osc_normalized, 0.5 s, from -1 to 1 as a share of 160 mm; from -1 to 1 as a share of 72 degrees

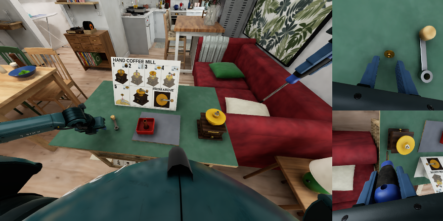R 434 -362 1243, 11 24 -97, -26 94 20, 32. L 407 393 878, 35 11 -93, 33 -94 1, 31. Base. Head 5 48. Camera 108 7 1395, 67 6 -74, 9 -100 0

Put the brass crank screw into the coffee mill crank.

[0.000, 0.000, 0.000, 0.000, 0.000, 0.000, 1.00, 0.031, 0.007, -0.036, 0.000, -0.004, 0.000, 0.77, 0.000, 0.000, 0.000, 0.000, 0.000]
